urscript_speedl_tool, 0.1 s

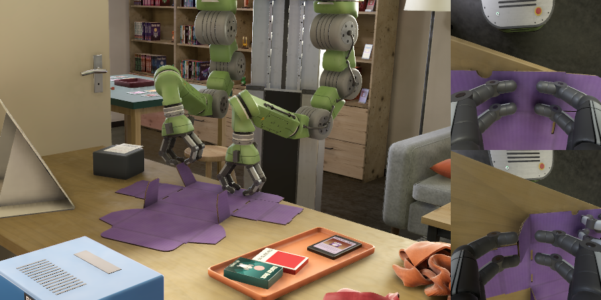R -111 465 1701, 20 97 -11, 87 -23 -44, 21, tips 18 -17 127, 18 20 131, -18 20 131, -18 -17 127. L 58 522 1614, 0 100 -1, 89 0 -45, 25, tips 18 21 131, 18 -20 131, -18 -21 131, -18 20 131. Base. Camera 1283, 1 24 97, 100 -2 0

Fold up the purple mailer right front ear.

speedl(in_tool([0.000, 0.102, 0.007, -0.13, 0.01, 0.00]), a=5) # right
rq_move(219) # right
set_thumb([0.000, 0.000, 0.000]) # right
set_index([0.000, 0.000, 0.000]) # right
set_middle([0.000, 0.000, 0.000]) # right
set_ring([0.000, 0.000, 0.000]) # right
speedl(in_tool([-0.001, 0.006, 0.001, 0.00, 0.00, 0.00]), a=5) # left
rq_move(193) # left
set_thumb([0.000, 0.000, 0.000]) # left
set_index([0.000, 0.000, 0.000]) # left
set_middle([0.000, 0.000, 0.000]) # left
set_ring([0.000, 0.000, 0.000]) # left
set_base([0.000, 0.000, 0.00])
